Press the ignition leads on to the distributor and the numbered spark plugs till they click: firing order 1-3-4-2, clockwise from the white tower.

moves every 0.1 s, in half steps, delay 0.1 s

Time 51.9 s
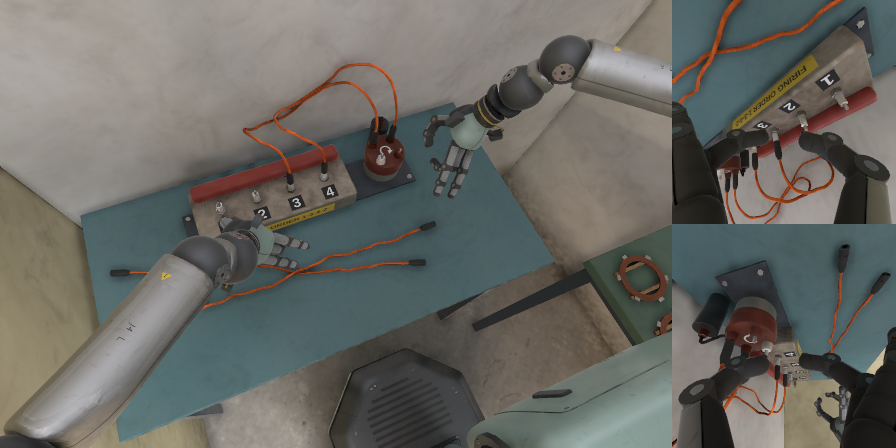C566 R562686377453588496518505402029t500476629i523603629m500522631r477603629e663611347 L468694331501586551412476541029t500524629i523399631m500477630r477397629e439597233

R508516464507494472500 L430514445471516515500e500500493
R509526466505494471500 L426520446471516515500
R509532466504494472500 L426524446474518515500
R509536466505494471500 L423528446475518514500
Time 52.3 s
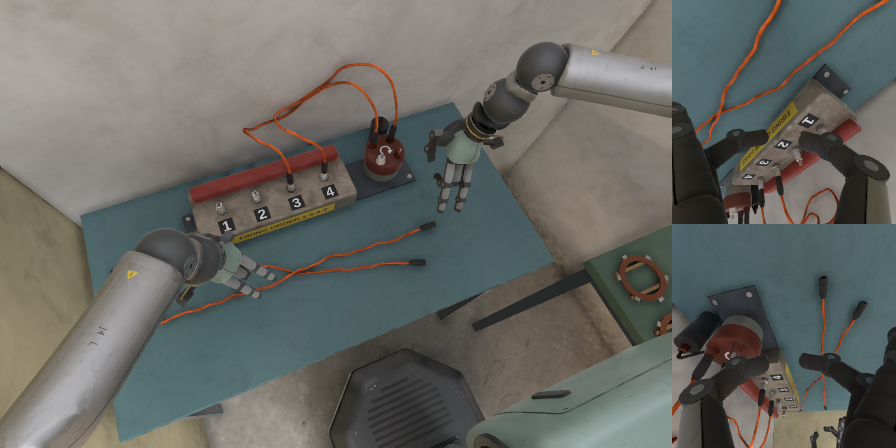C566 R564691370473596499523505403029t500476629i523603629m500522631r477603629e654609350 L452698319496594533421477557029t500524629i523399631m500477630r477397629e439596229

R509538466507496472500e437492510 L424528447475516514500e499512506
R509538466507496472500e432482509 L425528444474516515500e499510516
R510540467507494472500e426480506 L423528443474516515500e502506516
R510540467505494474500e421482502 L423526446474518515500e505514519
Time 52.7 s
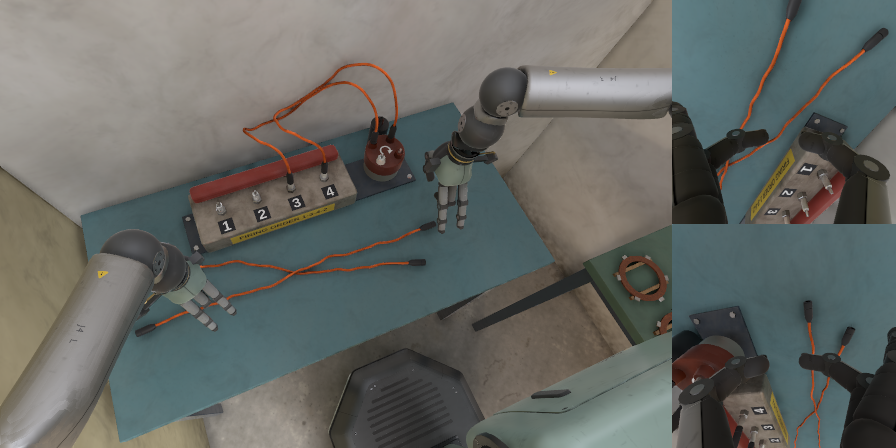C566 R566700363494600502528504404029t500476629i523603629m500522631r477603629e642607352 L435704307489598515432482571029t500524629i523399631m500477630r477397629e439598229

R509540466505494474500e416488499 L426528446474518515500
R508540468507496472500e410496494 L429530446474516515500
R510544470505496471500e406498486 L430530448474516515500e506522528
R508550474505494471500e396504479 L442540457474518515500
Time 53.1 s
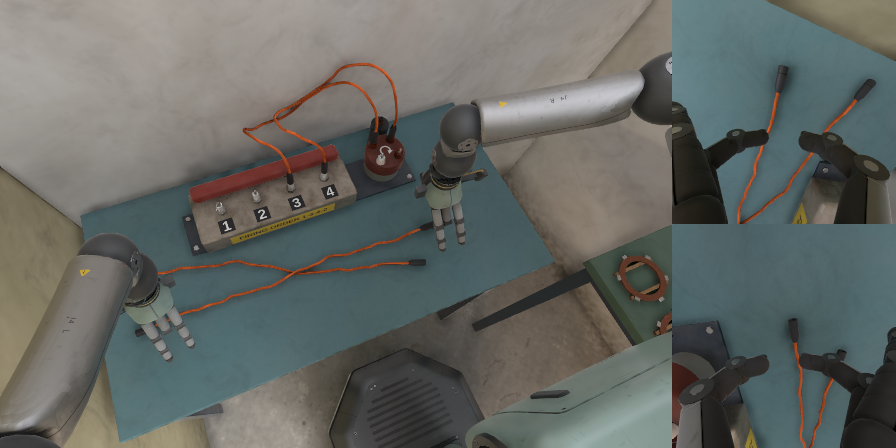C566 R568709356515599507532502405029t500476629i523603629m500522631r477603629e624604352 L417711294480598498444490582029t500524629i523399631m500477630r477397629e439600233

R504552479505494474500e398508472 L458548469475518514500
R503548488504496479500e418520472 L477544483480514513500
R504536495505498486500e445524477 L494534495486508511500
R505520496502498493500 L503518498492504506500
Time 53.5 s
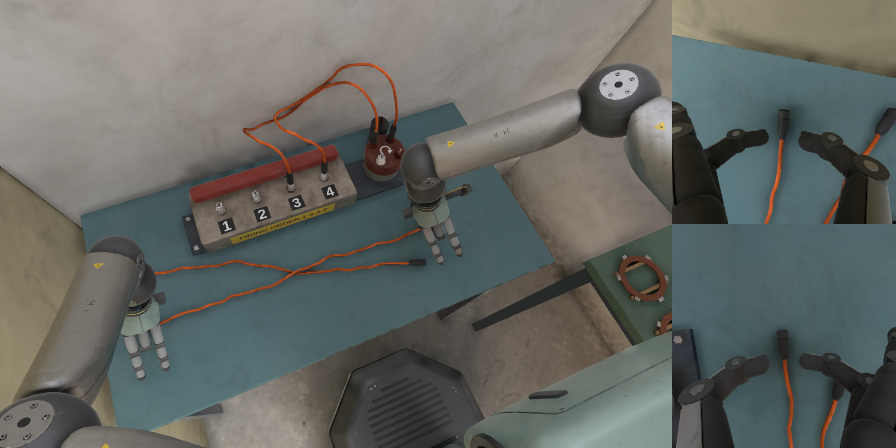C566 R569720353532594511535498407029t500476629i523603629m500522631r477603629e604606347 L408721289470594484454500589029t500524629i523399631m500477630r477397629e441606241

L504502499497502502500
hold
hold
hold
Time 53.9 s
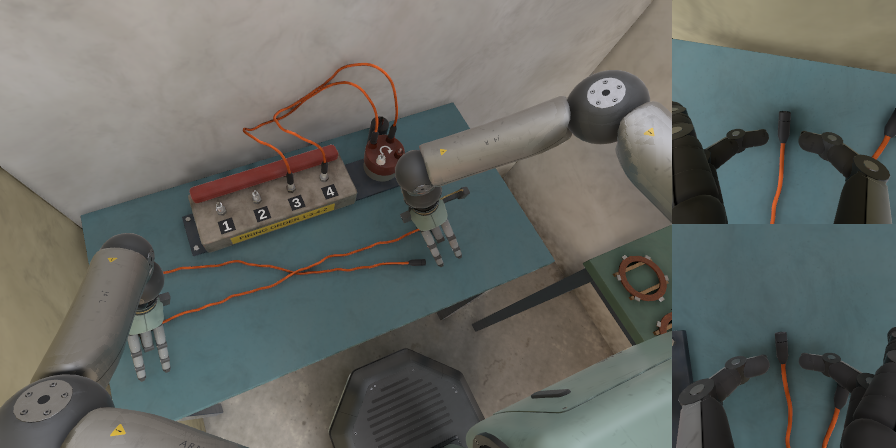C566 R570722353534593512536498407029t500476629i523603629m500522631r477603629e601608345 L409723289468593482456502590029t500524629i523399631m500477630r477397629e442607245

hold
R503500500
R506500501 L504496499
hold
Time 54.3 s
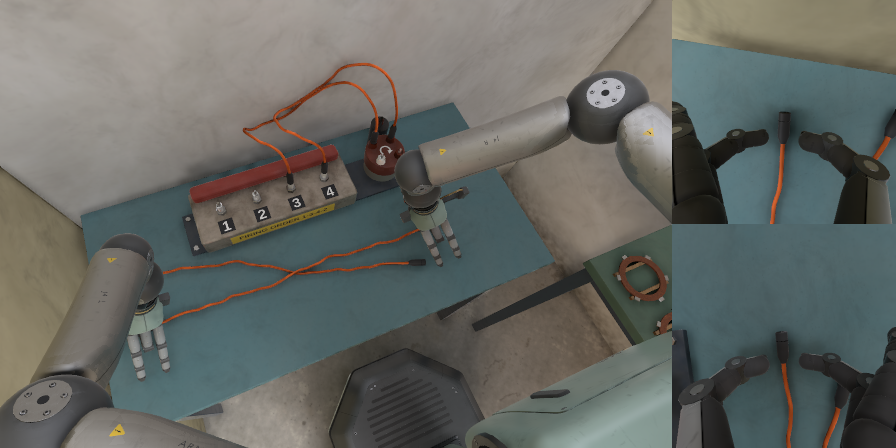C566 R569722353534593511536498407029t500476629i523603629m500522631r477603629e601608345 L409723289469593482456502590029t500524629i523399631m500477630r477397629e442607245

hold
hold
R503512500 L503510500
R504524502 L506524501500498500500
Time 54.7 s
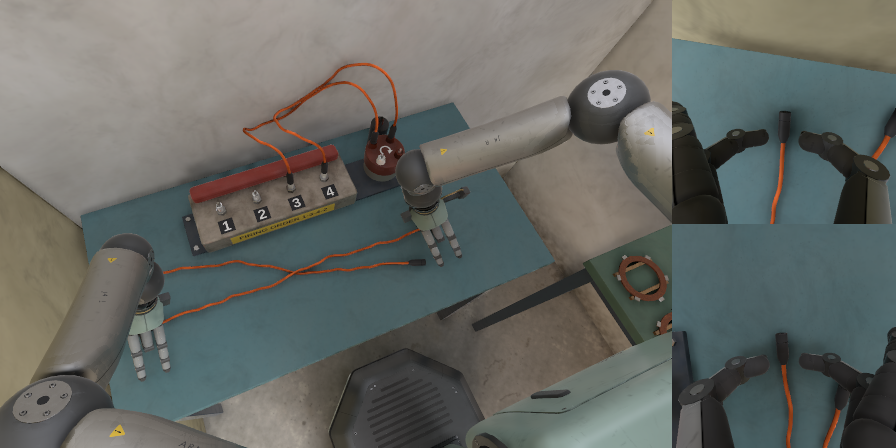C566 R570722353534593512536498407029t500476629i523603629m500522631r477603629e601608346 L409723289468593483456502590029t500524629i523399631m500477630r477397629e442607245

R503530500500498500500 L506530501
R503530500 L504528502e507532510
R504528499 L502530499
R503526498 L502528496
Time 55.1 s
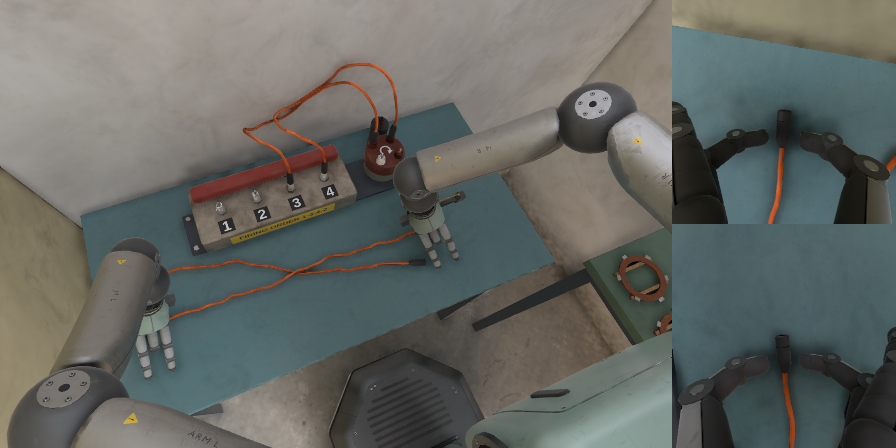C566 R570729354534593512537498407029t500476629i523603629m500522631r477603629e600612344 L409730289469593482455502589029t500524629i523399631m500477630r477397629e443612247

R503520498 L503520500
R503512500 L504512499
R503510498r500498502 L504510499
Lt500500501i500499499m500502500r500503503
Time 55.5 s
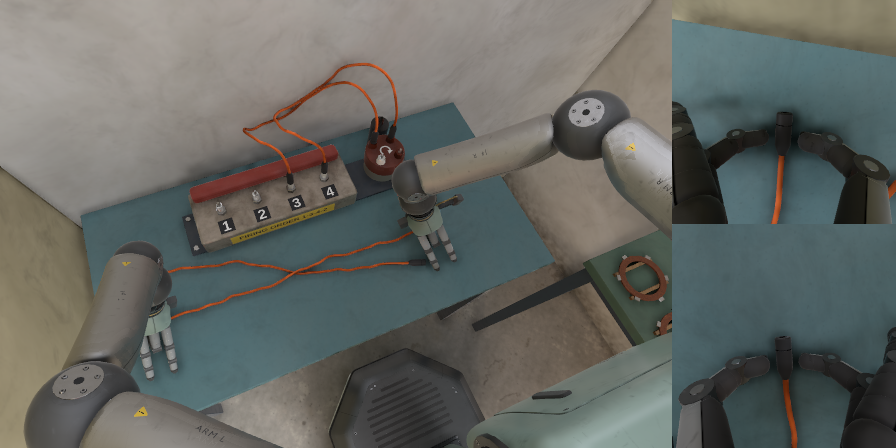C566 R570732354534593511537498407028t500477628i523603629m500522630r477605627e599615344 L409733289469593482455503589028t500523628i523399631m500477630r477395627e444615249

Lt500497500i500501501m500506498r500505505
Rr500496504 Lt500495499i500504503m500510497r500508507
Rt500500501m500499500r500496503 Lt500493498i500506505m500511495
Rt500504501m500495500r500497503 Lt500489496i500506505m500516492r500508507
